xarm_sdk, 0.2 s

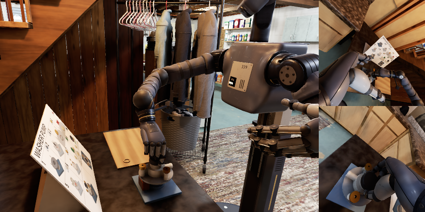R 502 103 887, 0 -1 -100, -13 99 -1, 31, tips 14 14 124, 15 75 125, 6 44 71, -10 40 63, -21 39 57. L 353 407 1144, 22 -97 -11, -88 -25 41, 96, tips 15 12 123, 21 -106 124, 4 -106 125, -13 -107 122, -28 -104 102. Base. Camera 696 717 1281, -29 -91 -29, -95 30 3
right.set_servo_cartesian([501.6, 102.5, 887.0, -179.5, 0.0, -172.3])
right.set_gripper_position(270)
right.move_thumb(13.9, 13.8, 124.2)
right.move_index(14.9, 75.0, 125.4)
right.move_middle(6.4, 43.7, 71.2)
right.move_ring(-10.1, 40.1, 62.8)
right.move_little(-20.9, 38.8, 56.9)
left.set_servo_cartesian([352.7, 407.2, 1144.1, 105.3, -64.6, -0.9])
left.set_gripper_position(850)
left.move_thumb(15.1, 12.0, 123.1)
left.move_index(21.1, -105.7, 124.2)
left.move_middle(4.0, -106.2, 125.3)
left.move_ring(-12.6, -106.9, 121.5)
left.move_little(-28.1, -104.4, 102.2)
base.move(0.0, 0.0, 0.0)

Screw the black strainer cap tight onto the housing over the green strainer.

right.set_servo_cartesian([500.7, 102.5, 886.9, -179.5, 0.0, -190.8])
right.set_gripper_position(141)
right.move_thumb(15.5, 27.5, 122.4)
right.move_index(16.3, 58.9, 122.5)
right.move_middle(6.4, 43.7, 68.8)
right.move_ring(-10.2, 40.2, 60.5)
right.move_little(-20.3, 39.8, 54.7)
left.set_servo_cartesian([352.7, 407.7, 1143.9, 105.3, -64.6, -0.9])
left.move_thumb(15.0, 12.0, 123.1)
